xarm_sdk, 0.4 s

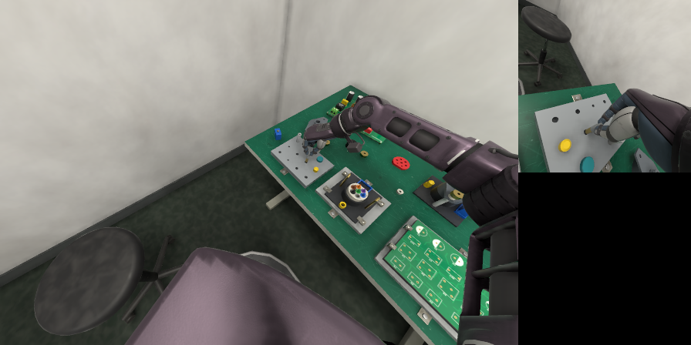R 501 76 820, 0 0 -100, -13 99 0, 0, tips 12 32 105, 14 46 106, 5 36 58, -9 34 51, -18 34 46. Base. Camera 112 34 1253, 47 28 -84, 51 -86 0
arm.set_servo_cartesian([500.6, 75.6, 820.0, -179.8, 0.1, -172.7])
arm.set_gripper_position(0)
arm.move_thumb(12.5, 31.7, 104.9)
arm.move_index(13.6, 46.4, 105.7)
arm.move_middle(5.1, 36.4, 57.5)
arm.move_ring(-8.7, 34.4, 51.1)
arm.move_little(-18.3, 34.2, 46.3)
base.move(0.0, 0.0, 0.0)

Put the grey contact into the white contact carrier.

arm.set_servo_cartesian([490.4, 49.3, 889.4, -179.8, 0.2, -172.6])
arm.set_gripper_position(3)
arm.move_thumb(12.6, 37.7, 102.7)
arm.move_index(14.5, 40.5, 103.8)
arm.move_middle(5.1, 36.4, 57.3)
arm.move_ring(-8.9, 34.6, 51.0)
arm.move_little(-18.1, 34.1, 46.2)
